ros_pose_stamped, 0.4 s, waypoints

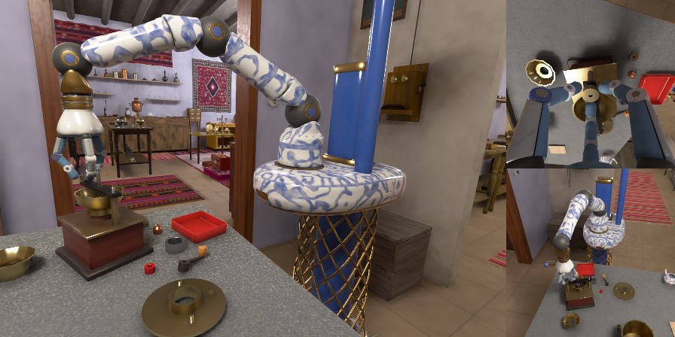R 648 -89 976, -1 2 -100, -96 29 2, 31, tips 0 -24 146, 20 11 146, -20 13 146. Base. Camera 641 644 1140, -52 -83 -22, -85 53 4
pose: {position: {x: 0.6483, y: -0.0887, z: 0.9764}, orientation: {x: -0.597, y: 0.802, z: 0.010, w: 0.000}}
gripper: {position: 0.0308}
thumb: {thumb_x: 0.0000, thumb_y: -0.0236, thumb_z: 0.1460}
index: {index_x: 0.0196, index_y: 0.0112, index_z: 0.1460}
middle: {middle_x: -0.0205, middle_y: 0.0125, middle_z: 0.1459}
base: {forward: 0.0000, left: 0.0000, turn_left: 0.000}

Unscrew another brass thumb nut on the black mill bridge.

pose: {position: {x: 0.6483, y: -0.0878, z: 0.9762}, orientation: {x: -0.437, y: 0.899, z: 0.010, w: 0.000}}
gripper: {position: 0.0361}
thumb: {thumb_x: 0.0000, thumb_y: -0.0254, thumb_z: 0.1462}
index: {index_x: 0.0228, index_y: 0.0127, index_z: 0.1463}
middle: {middle_x: -0.0227, middle_y: 0.0135, middle_z: 0.1462}
base: {forward: -0.0001, left: 0.0002, turn_left: 0.000}
